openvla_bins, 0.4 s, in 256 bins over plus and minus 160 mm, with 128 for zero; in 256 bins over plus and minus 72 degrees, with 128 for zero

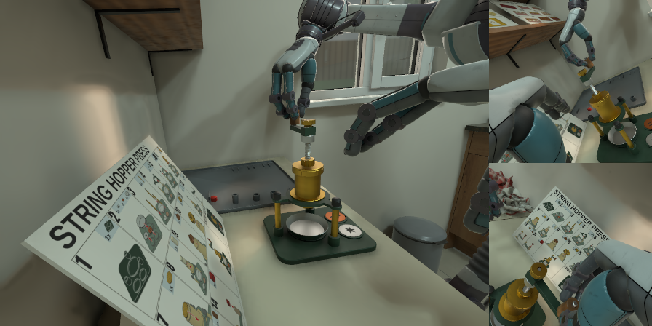R 123 -127 535, 8 95 31, -83 23 -50, 12, tips 22 40 153, 34 71 154, 9 74 154. L 205 14 267, -21 76 61, 57 60 -56, 119, tips 21 14 152, 30 -130 154, 6 -130 154. Base. Camera 344, -7 -95 -30

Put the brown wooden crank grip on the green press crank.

128 132 129 128 128 128 1 128 128 128 128 128 128 128 128 128 128 128 128 128 128 128 255 128 128 128 128 128 128 128 128 128 128 128 128
